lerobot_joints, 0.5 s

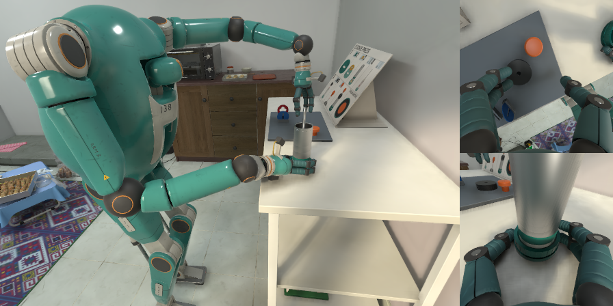R joints 23 10 -21 90 49 -28 46, 544 11 795, 68 67 -28, 72 -69 11, 67, tips 0 -42 145, 12 41 146, -12 42 146. L joints 86 62 -80 76 102 -68 92, 568 259 881, 6 -20 -98, -48 -87 15, 78, tips 0 48 145, 12 -47 146, -12 -47 147. Torso joints 470. Base. Camera 459 -687 1205, -18 86 -47, 98 16 -7
{"right_j1.pos": 23.3, "right_j2.pos": 10.4, "right_j3.pos": -21.1, "right_j4.pos": 90.2, "right_j5.pos": 48.9, "right_j6.pos": -28.3, "right_j7.pos": 46.2, "right_grip.pos": 53, "right_thumb_x.pos": 0.0, "right_thumb_y.pos": -42.4, "right_thumb_z.pos": 145.4, "right_index_x.pos": 11.5, "right_index_y.pos": 40.8, "right_index_z.pos": 146.4, "right_middle_x.pos": -11.5, "right_middle_y.pos": 41.7, "right_middle_z.pos": 145.8, "left_j1.pos": 85.6, "left_j2.pos": 61.7, "left_j3.pos": -80.0, "left_j4.pos": 76.5, "left_j5.pos": 102.0, "left_j6.pos": -68.4, "left_j7.pos": 92.0, "left_grip.pos": 62, "left_thumb_x.pos": 0.0, "left_thumb_y.pos": 48.5, "left_thumb_z.pos": 145.4, "left_index_x.pos": 11.5, "left_index_y.pos": -46.9, "left_index_z.pos": 146.4, "left_middle_x.pos": -11.5, "left_middle_y.pos": -46.9, "left_middle_z.pos": 146.9, "t1.pos": 469.7, "forward.pos": 0.0, "left.pos": 0.0, "turn_left.pos": 0.0}

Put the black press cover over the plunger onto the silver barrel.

{"right_j1.pos": 23.3, "right_j2.pos": 10.4, "right_j3.pos": -21.2, "right_j4.pos": 90.2, "right_j5.pos": 48.9, "right_j6.pos": -28.3, "right_j7.pos": 46.2, "right_grip.pos": 51, "right_thumb_x.pos": 0.0, "right_thumb_y.pos": -41.6, "right_thumb_z.pos": 145.2, "right_index_x.pos": 11.5, "right_index_y.pos": 40.8, "right_index_z.pos": 146.4, "right_middle_x.pos": -11.5, "right_middle_y.pos": 37.8, "right_middle_z.pos": 145.8, "left_j1.pos": 85.4, "left_j2.pos": 55.1, "left_j3.pos": -84.8, "left_j4.pos": 68.0, "left_j5.pos": 95.6, "left_j6.pos": -71.5, "left_j7.pos": 97.4, "left_grip.pos": 62, "left_thumb_x.pos": 0.0, "left_thumb_y.pos": 48.8, "left_thumb_z.pos": 145.4, "left_index_x.pos": 11.5, "left_index_y.pos": -47.2, "left_index_z.pos": 146.4, "left_middle_x.pos": -11.5, "left_middle_y.pos": -47.2, "left_middle_z.pos": 146.9, "t1.pos": 470.1, "forward.pos": 0.0, "left.pos": 0.0, "turn_left.pos": 0.0}
